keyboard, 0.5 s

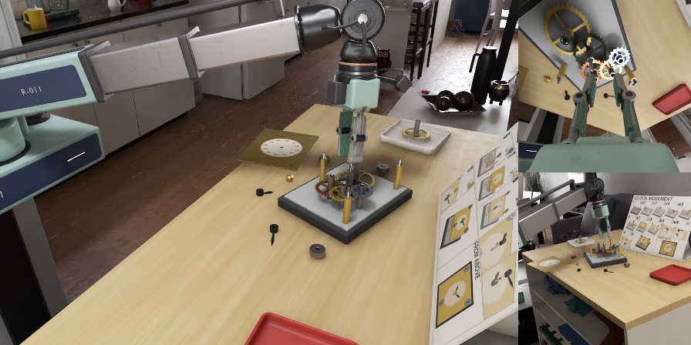R 160 360 703, -3 99 -16, 32 -14 -94, 27. Base. Camera 489, -1 50 87, 100 1 0

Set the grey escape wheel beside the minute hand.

> d10 f10 s15 i4 q1 l1
